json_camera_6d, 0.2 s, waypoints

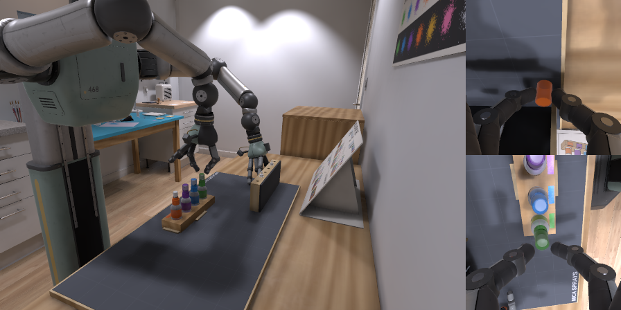R -101 42 856, -9 94 33, -92 -21 34, 18, tips 0 -19 145, 23 102 130, 0 16 147, -23 101 131. L 131 88 1092, 26 96 6, 53 -19 82, 13, tips 0 17 144, 23 -90 139, 0 -14 146, -23 -92 138. Base. Camera 440, 2 -96 -29
{"right": {"position": [-0.101, 0.042, 0.856], "rotation": [-0.391, 0.276, -0.878, -0.916, -0.207, 0.343], "gripper": 0.018, "thumb": [0.000, -0.019, 0.145], "index": [0.023, 0.102, 0.130], "middle": [0.000, 0.016, 0.147], "ring": [-0.023, 0.101, 0.131]}, "left": {"position": [0.131, 0.088, 1.092], "rotation": [-0.807, 0.177, 0.563, 0.532, -0.195, 0.824], "gripper": 0.013, "thumb": [0.000, 0.017, 0.144], "index": [0.023, -0.090, 0.139], "middle": [0.000, -0.014, 0.146], "ring": [-0.023, -0.092, 0.138]}, "base": [0.000, 0.000, 0.000]}

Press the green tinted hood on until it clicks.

{"right": {"position": [-0.101, 0.038, 0.856], "rotation": [-0.391, 0.268, -0.880, -0.911, -0.249, 0.329], "gripper": 0.010, "thumb": [0.000, -0.015, 0.145], "index": [0.023, 0.103, 0.129], "middle": [0.000, 0.011, 0.147], "ring": [-0.023, 0.103, 0.129]}, "left": {"position": [0.131, 0.088, 1.092], "rotation": [-0.807, 0.177, 0.563, 0.532, -0.195, 0.824], "gripper": 0.000, "thumb": [0.000, 0.010, 0.141], "index": [0.023, -0.087, 0.141], "middle": [0.000, -0.001, 0.141], "ring": [-0.023, -0.089, 0.140]}, "base": [0.000, 0.000, 0.000]}
